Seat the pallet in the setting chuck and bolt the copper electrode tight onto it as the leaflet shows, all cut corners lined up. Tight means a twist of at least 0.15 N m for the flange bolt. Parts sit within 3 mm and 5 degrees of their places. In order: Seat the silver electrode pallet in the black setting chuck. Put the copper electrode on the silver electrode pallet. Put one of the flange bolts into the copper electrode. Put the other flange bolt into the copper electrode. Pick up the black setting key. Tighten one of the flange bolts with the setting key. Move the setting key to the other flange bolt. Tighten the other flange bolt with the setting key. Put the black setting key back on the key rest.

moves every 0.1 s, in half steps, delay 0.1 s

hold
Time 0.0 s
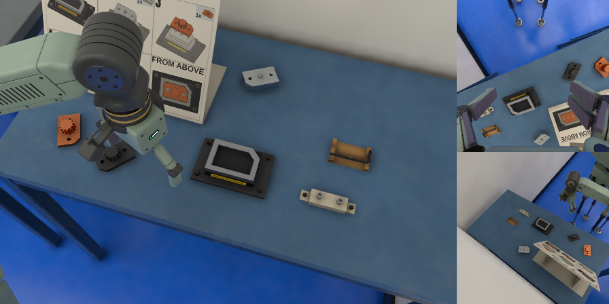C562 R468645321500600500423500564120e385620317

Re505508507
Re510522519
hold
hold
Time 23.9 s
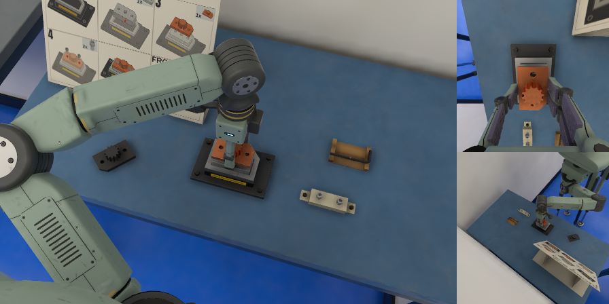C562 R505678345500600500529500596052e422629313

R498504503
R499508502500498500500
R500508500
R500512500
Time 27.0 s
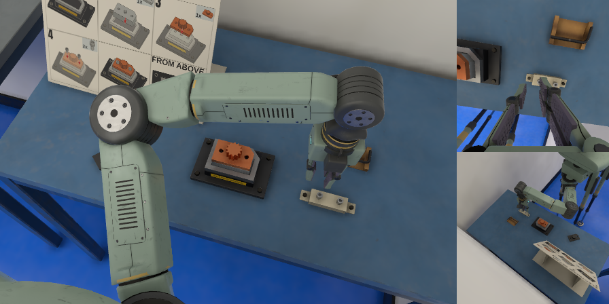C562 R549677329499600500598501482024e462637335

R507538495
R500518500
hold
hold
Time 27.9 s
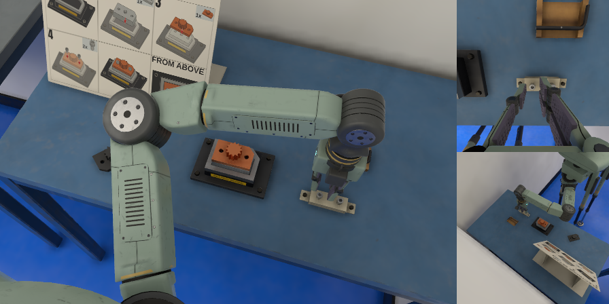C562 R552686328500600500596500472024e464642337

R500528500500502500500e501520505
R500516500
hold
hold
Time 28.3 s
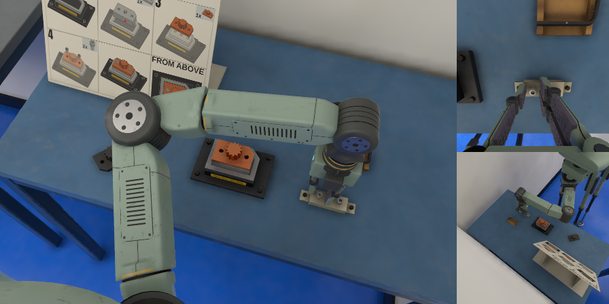C562 R552692328500600500596500471024e463645338

R500500500500500500476
R500500500
hold
hold
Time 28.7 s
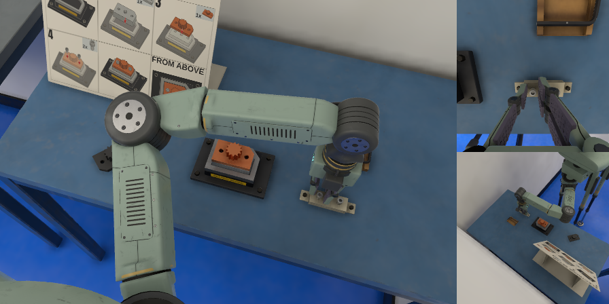C562 R552692328500600500596500471016e463645338

hold
hold
hold
hold
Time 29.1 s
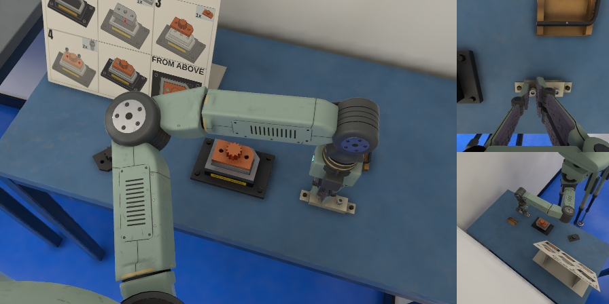C562 R552691328500600500596500471011e463645338

hold
hold
R500490500
R500474500
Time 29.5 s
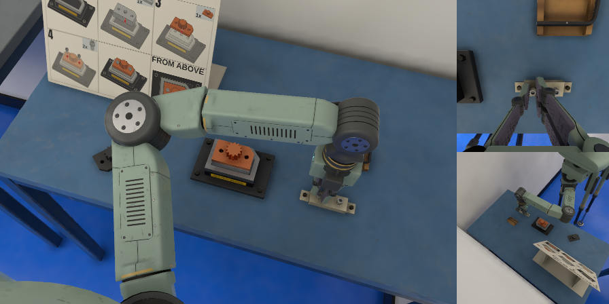C562 R552691328500600500596500471010e463645338

R497444501500502500500
R494422503500506500500
R479414509500518500500
R461420516500532500500e473464482
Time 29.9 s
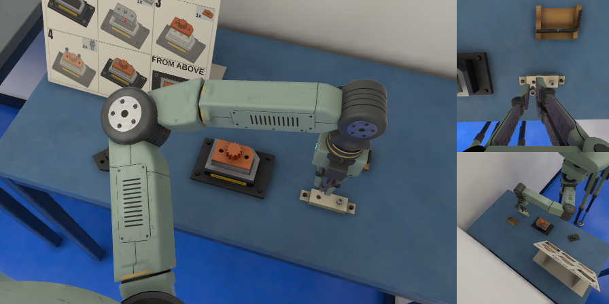C562 R551679329501600500595499468010e463640337

R438442527499552502500e448476482
R421468533499568502500e430486478
R408490539500580500500e414496473
R401498540500586500500e407498465
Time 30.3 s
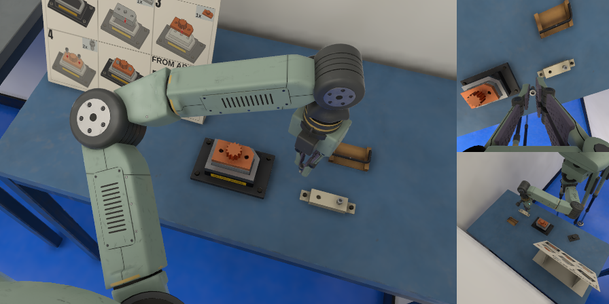C562 R537668334500600500574499433010e453635333

R402502538502584501500e412498461
R408504535501580503500e422500462
R428510528499562502500e440500468
R455516518499540502500e463508481
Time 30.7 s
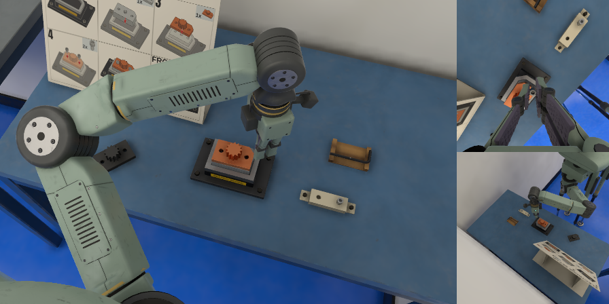C562 R517669342500600500525500403010e435635325

R479522509502520501500
R494524503
R500516500
hold
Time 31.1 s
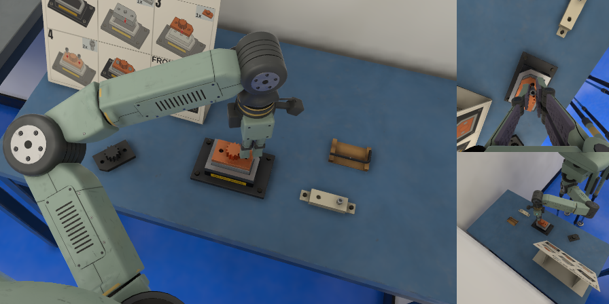C562 R513673344500600500513500401010e429638323

hold
hold
R502506501
R502512501
R502522501
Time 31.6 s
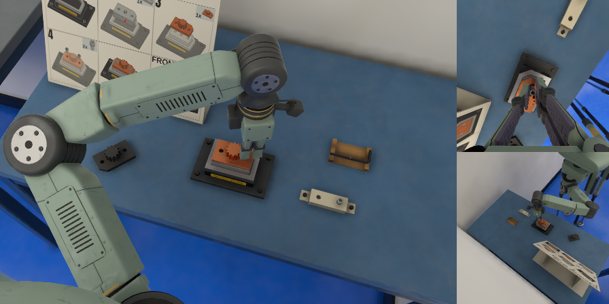C562 R513674344500600500513500401010e429638323

R500526500
R500518500
hold
hold
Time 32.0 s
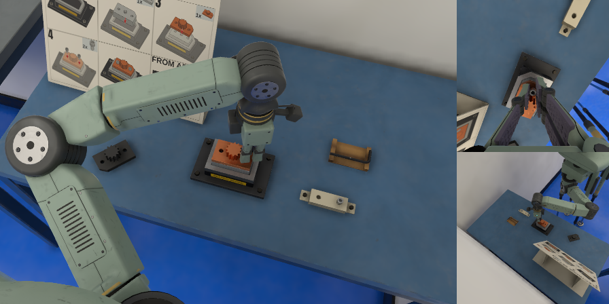C562 R514678344500600500513500401010e429640324

R499502502500500500510
R499502502500500500506
hold
R500504500
hold
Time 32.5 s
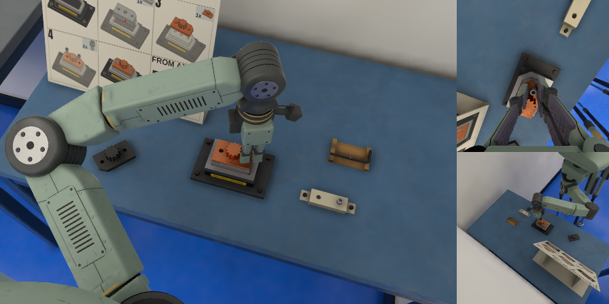C562 R513678344500600500513500401016e429640324

hold
hold
R500488500
R501476498
R509470496500506500500
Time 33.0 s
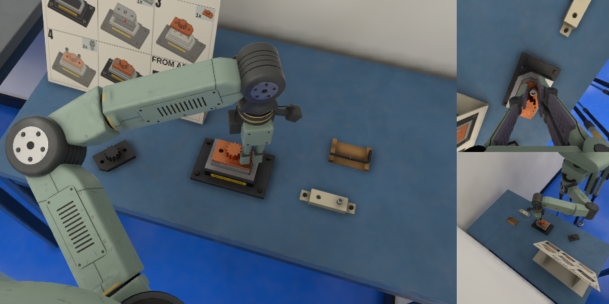C562 R513678344500600500513500401016e429640324

R524474491500514500507
R550480481500528500500
R574486468499542502500
R594494462499554502500
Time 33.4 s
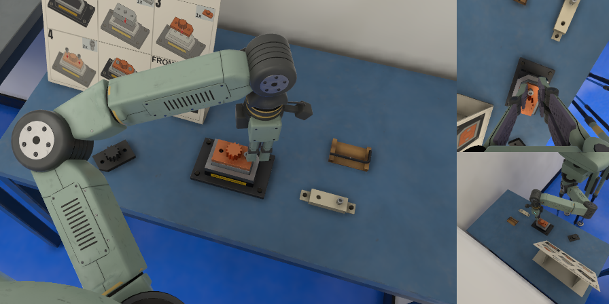C562 R518672342500600500503500400022e434637326

R600498458500558500500
R603500458499558497500
R603504458499558497500
R602516459500558500500
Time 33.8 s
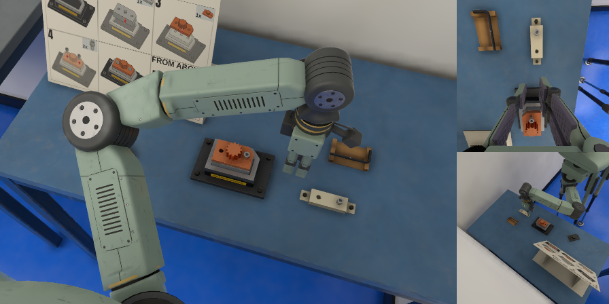C562 R539671333500600500463500407023e453636333

R594530462500554500500
R573548470501540498500
R546560480501526498500
R521554491499512497500
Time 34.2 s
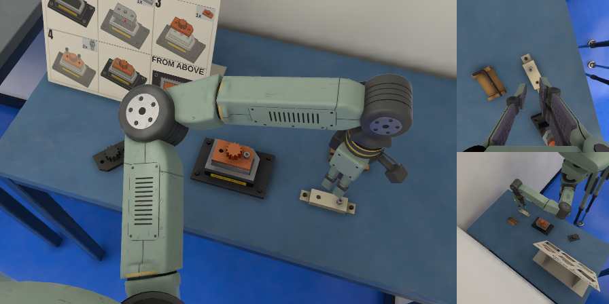C562 R558677326499600500432499427023e472639337

R506538497499504497500
R499518502
hold
R500500500
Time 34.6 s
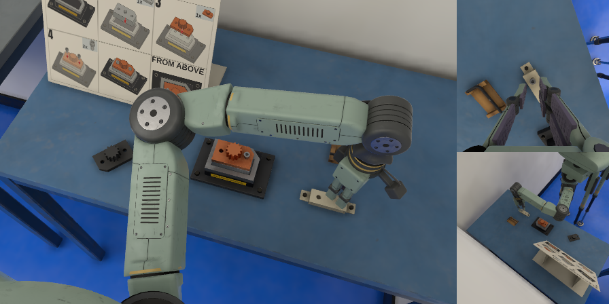C562 R561685324500600500427500431023e474644339

hold
R500502500
R497512501
R497524501
R500530500
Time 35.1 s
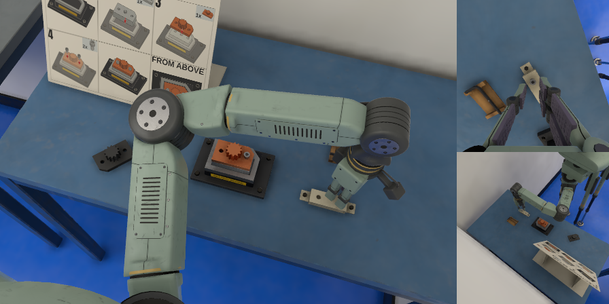C562 R561687325500600500428500431023e474644339

R501528498
R501516498
hold
hold
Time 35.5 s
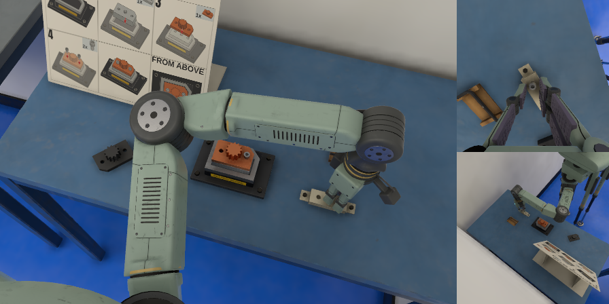C562 R561692324500600500428500431023e473647340

R499500502500500500476
hold
R500500500
hold
hold
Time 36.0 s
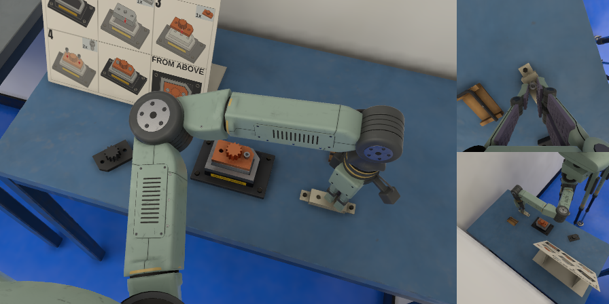C562 R561692325500600500428500431011e473647340

hold
hold
hold
hold
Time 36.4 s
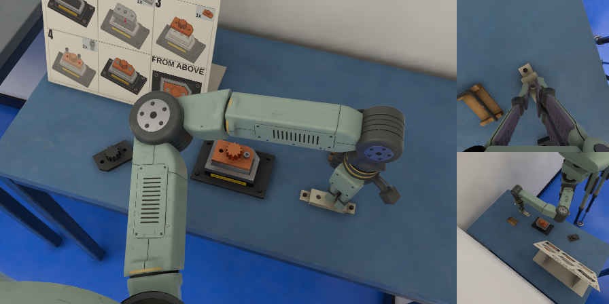C562 R561691324500600500428500431011e473647340

hold
R500488500
R500472500
R499442502
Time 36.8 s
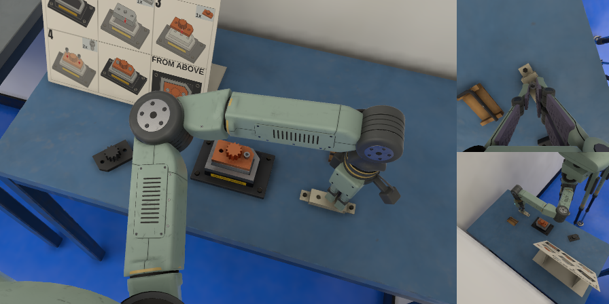C562 R561691324500600500428500431010e473646339

R496418502
R488404505
R477402508
R462428513
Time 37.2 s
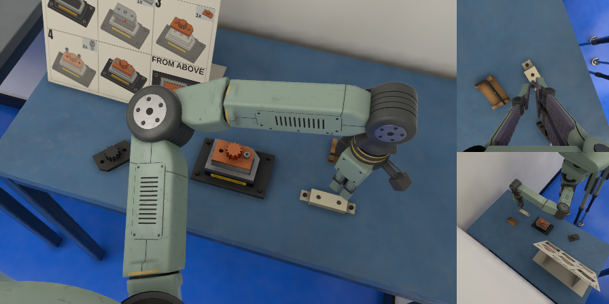C562 R560675325500600500428500431010e473639337

R450458519499498502500
R427484530499496502500e427478483
R408496535499494502500e404484479
R397500538500494500500
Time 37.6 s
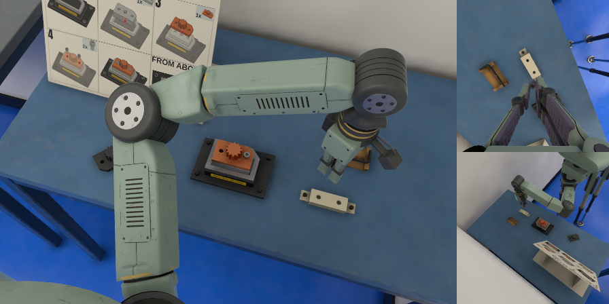C562 R549665329500600500428500430010e464634335

R394500540500496500500e397504471
R393500542499496502500e399492458
R391500541501494503500e405500457
R394500540e412498452
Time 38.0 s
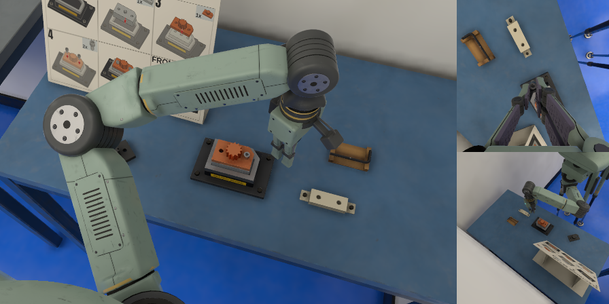C562 R527665337501600500431500428010e442633328

R395502541499496502500e416494445
R402502538499494502500e428502452
R414510533e441502454
R443524523502498501500e456494461
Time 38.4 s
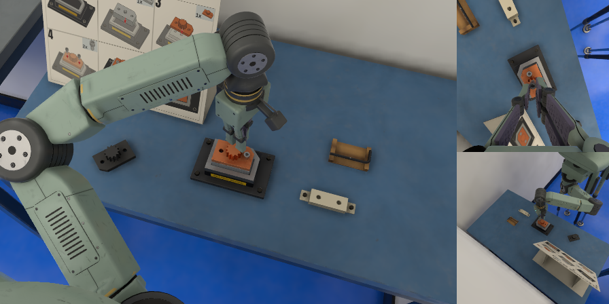C562 R505665345500600500434500425010e425634318

R471536511502498501500e473498475
R491536504e486508492
R497532501e494510499
R500518500e497508501
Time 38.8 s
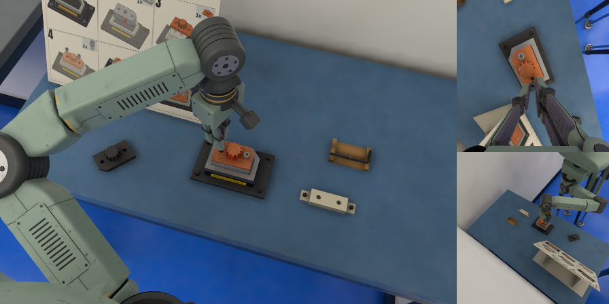C562 R497671348500600500435500424010e418634312

hold
hold
hold
R502504501
R502510501
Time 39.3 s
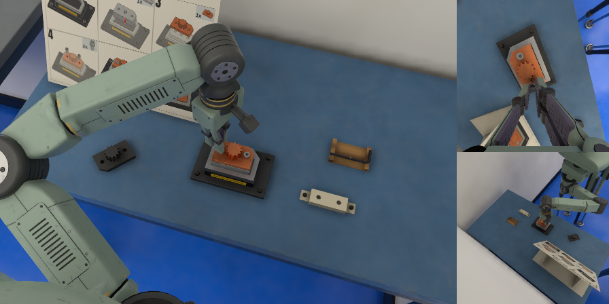C562 R497673348500600500435500424010e417635312

R502520501
R500524500
R500518500
hold
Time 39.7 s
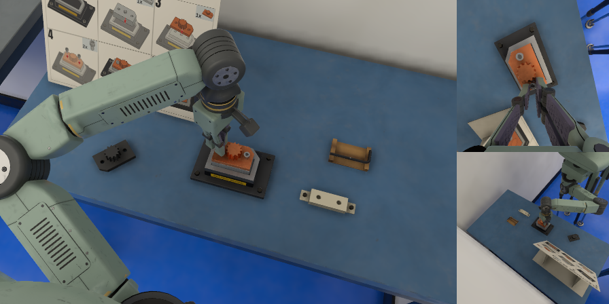C562 R497677349500600500435500424010e417637313

hold
R500500500500500500510
R500500500500500500506
hold
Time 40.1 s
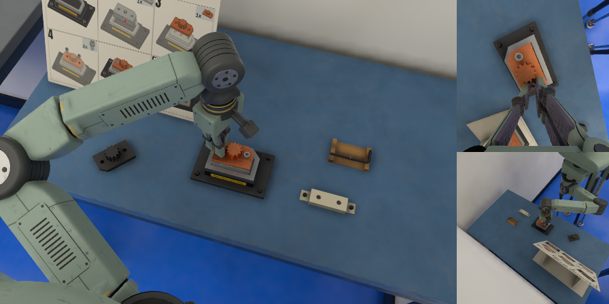C562 R497678349500600500435500424010e417637313

hold
hold
hold
R501488498
R503478499
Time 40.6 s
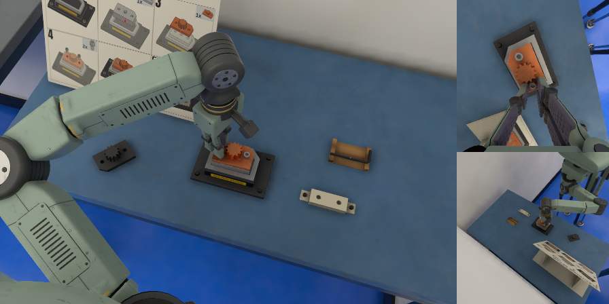C562 R497678349500600500435500424016e417637313

R512472500501498498500
R525474501502496497509
R552480498508490493500
R580486498515486490500
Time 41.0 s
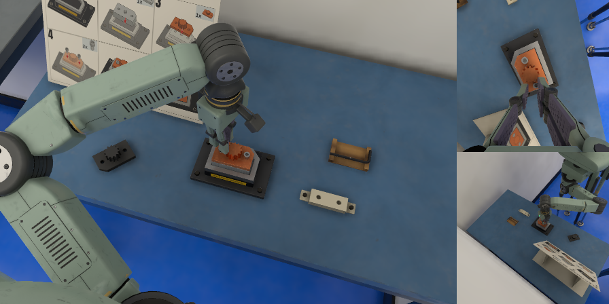C562 R501672348501600501437502423016e419635314

R601494496519482488500
R610498497520482486500e557488537
R613500496520480486500e567504548
R614500494520480486500e576520556
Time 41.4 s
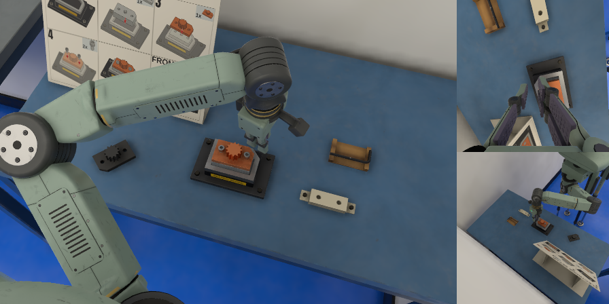C562 R522671348509598515448518417022e429630319

R614502494521480487500e584506546
R613502496523480488500e592500541
R610504497522480490500e599500536
R611510495522482490500e605500530
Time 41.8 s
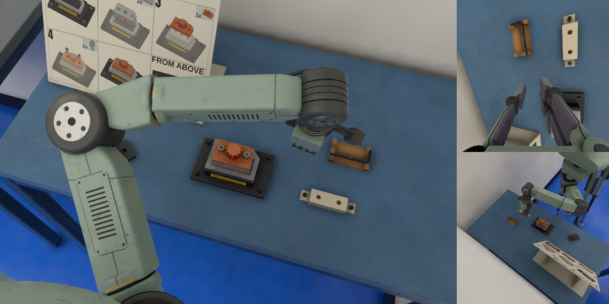C562 R546671347513594531462534414025e446631329

R603526497521482491500e603518529
R594544497521484491500e599526525
R568566498515488495500
R542574499509494496500
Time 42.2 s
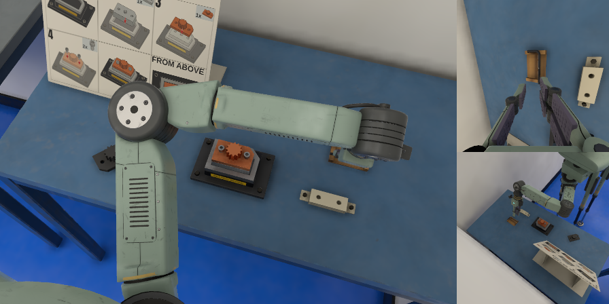C562 R566678346513588546475547416025e468634335

R518562501
R504542500
R500520500
hold
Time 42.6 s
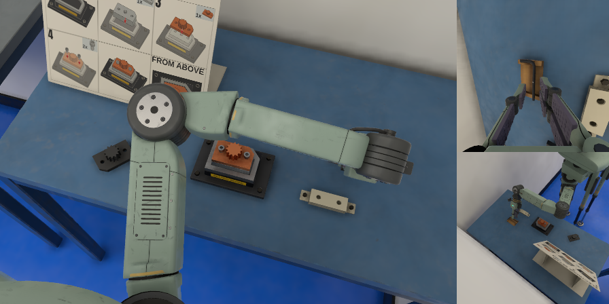C562 R570689346513587548477550417025e474638337

hold
hold
R499512506500502500487
R499524513
R500528516500502500500
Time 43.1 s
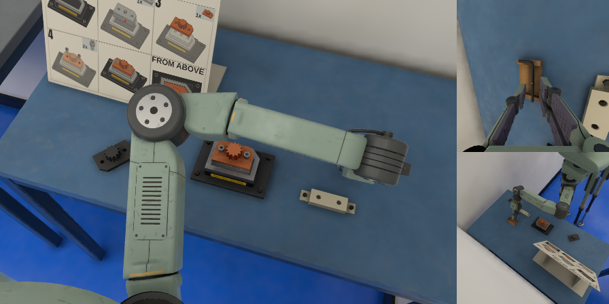C562 R569691347514587548476550417022e473639337

R502522513
R503512506
hold
R500500500
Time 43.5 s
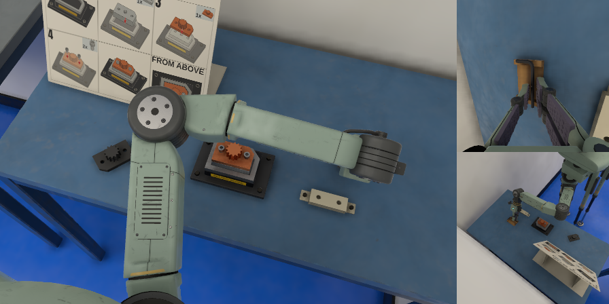C562 R570694349514587548475550417012e473641338

R500500500500500500487
R500500500
hold
hold
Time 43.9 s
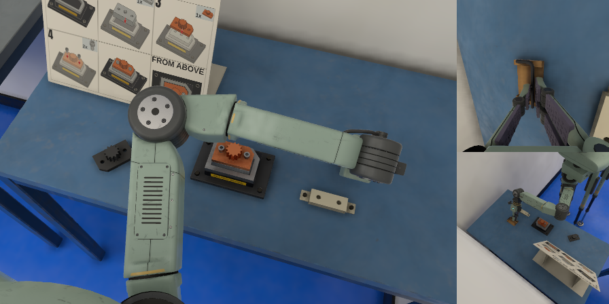C562 R570694349514587548475550417006e473641338

hold
hold
hold
hold
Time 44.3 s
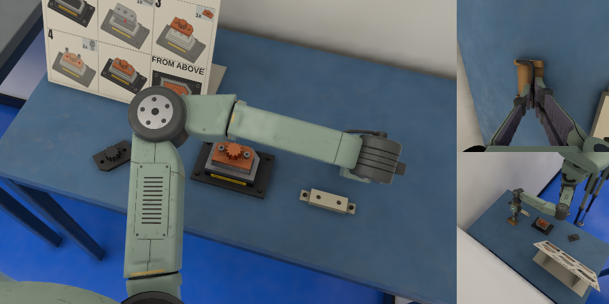C562 R570694349514587548475550417005e473641338

hold
hold
R500486500
R498468499
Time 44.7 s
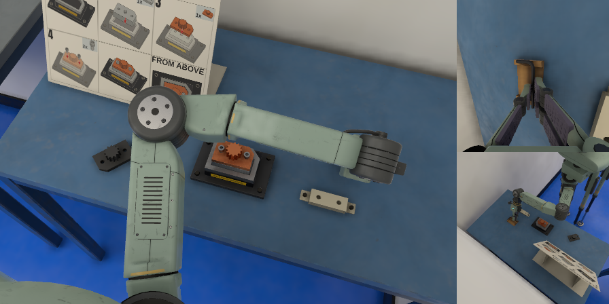C562 R570694349514587548475550417005e473641338

R490440494491490504500
R475418488481478510500
R456416477462456513500
R439426470446438517500
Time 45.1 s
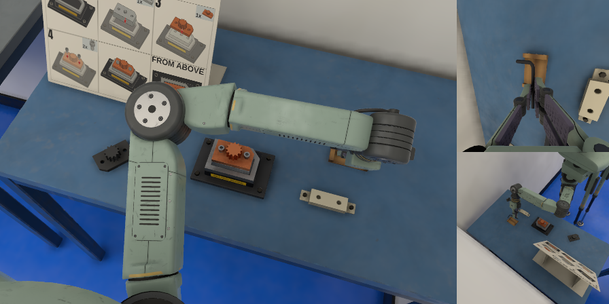C562 R567681347506591541483541411005e474636336

R427440470434428515500
R425452473429426507500
R420462482428424498500e434506499
R417464487430424490500e405514496
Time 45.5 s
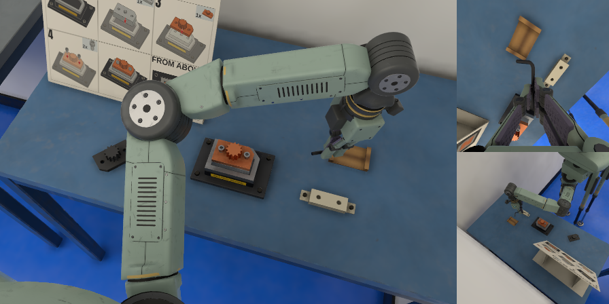C562 R552669341491599493529496404005e473633335

R413466491430424481500e375538493
R410472492433426473500
R400476493436424463500
R396478493443426458500
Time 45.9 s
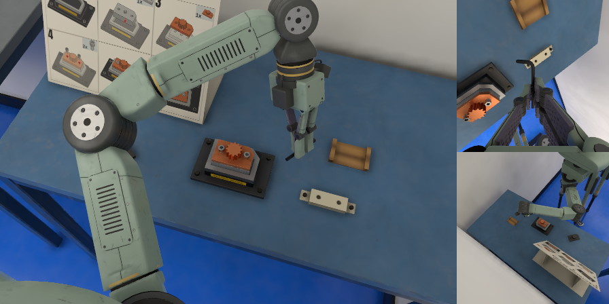C562 R534663339522584451567450445005e449640333

R390484490454432455500
R390494487462440457500
R409508487475458467500
R434520490486476480500
